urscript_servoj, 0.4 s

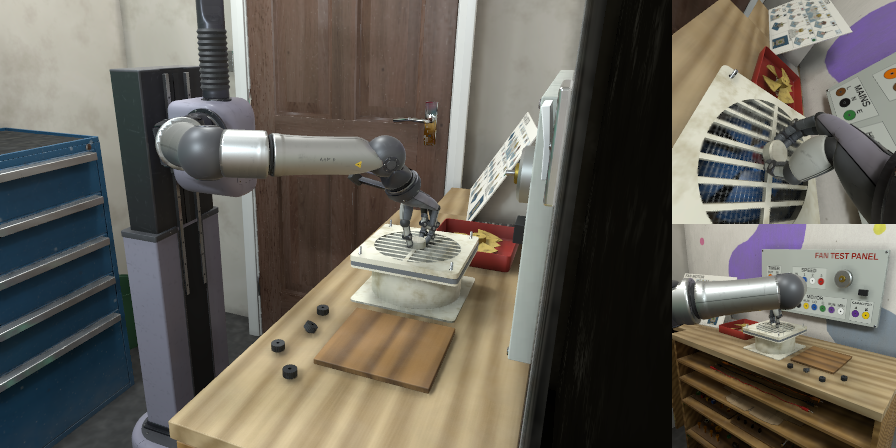R joints 100 49 79 88 -69 -52 -27, 565 -109 107, 2 -1 -100, 52 85 0, 25, tips 13 21 104, 20 58 105, 6 59 105, -8 36 46. Torso joints 696. Base. Camera 777 -1035 463, -36 87 -33, 92 38 0
servoj([1.7456, 0.8562, 1.3716, 1.5327, -1.2031, -0.9035, -0.4659])
rq_move(177)
set_thumb([0.013, 0.021, 0.104])
set_index([0.020, 0.058, 0.105])
set_middle([0.006, 0.059, 0.105])
set_ring([-0.008, 0.036, 0.046])
set_torso([0.696])
set_base([0.000, 0.000, 0.0000])

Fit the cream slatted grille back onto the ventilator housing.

servoj([1.7998, 0.9841, 1.3291, 1.7744, -1.2429, -0.8848, -0.3930])
rq_move(222)
set_thumb([0.014, 0.040, 0.099])
set_index([0.019, 0.048, 0.102])
set_middle([0.005, 0.050, 0.103])
set_ring([-0.008, 0.036, 0.047])
set_base([0.000, 0.000, 0.0001])
